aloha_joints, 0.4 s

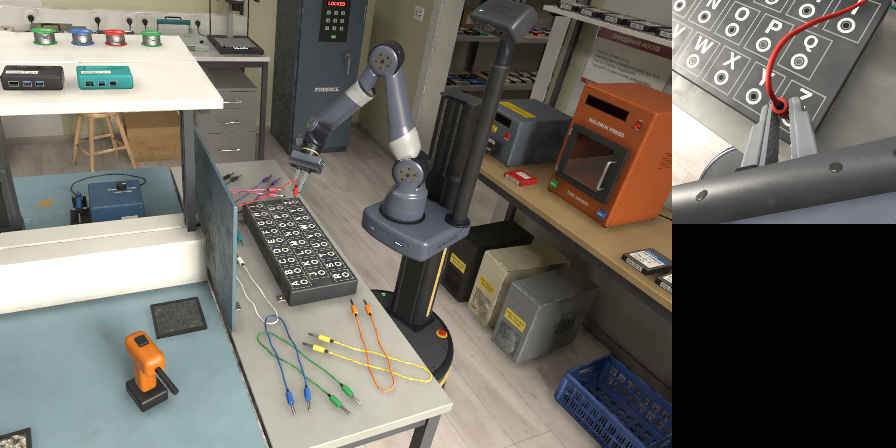R joints 65 28 111 55 55 -127, 341 -248 101, 61 27 -74, 39 -92 -1, 13. Torso joints 471. Base. Camera 1418 873 924, -65 -56 -52, -70 70 12
[1.132, 0.489, 1.945, 0.957, 0.957, -2.209, 0.11, 0.471, 0.000, 0.000, 0.000]

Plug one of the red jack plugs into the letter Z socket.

[1.133, 0.511, 1.950, 0.972, 0.941, -2.236, 0.00, 0.471, 0.000, 0.000, 0.000]
